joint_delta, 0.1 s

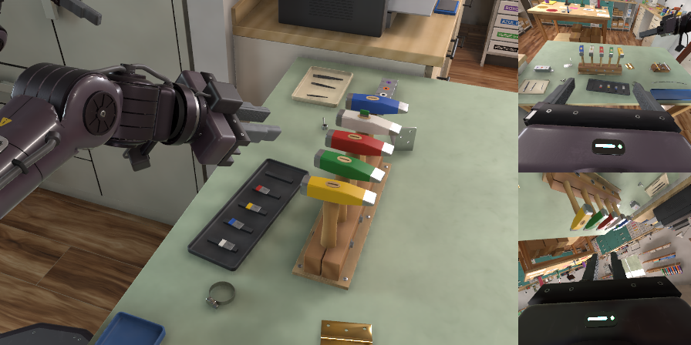R joints 68 85 -57 128 -42 -19 -52, 560 -252 311, 84 27 -47, -11 94 33, 22. L joints 17 44 21 144 -81 -5 -88, 433 139 346, 64 -67 -38, -72 -69 0, 110. Torso joints 708. Camera 366 -808 716, 24 73 -64, 94 -34 -3

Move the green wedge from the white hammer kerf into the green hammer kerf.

R492410479473514373628500 L499500501501500501500500
